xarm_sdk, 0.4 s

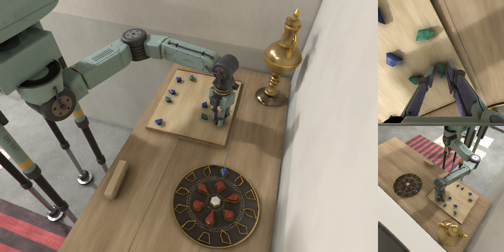R 676 334 35, 0 0 -100, 93 -37 0, 28. Base. Camera 862 -341 794, -28 59 -76, 90 43 0
arm.set_servo_cartesian([675.6, 333.8, 34.7, 179.9, 0.1, 68.0])
arm.set_gripper_position(196)
base.move(0.0, 0.0, 0.0)

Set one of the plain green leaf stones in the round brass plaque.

arm.set_servo_cartesian([675.6, 333.7, 34.8, 179.9, 0.1, 68.0])
arm.set_gripper_position(0)
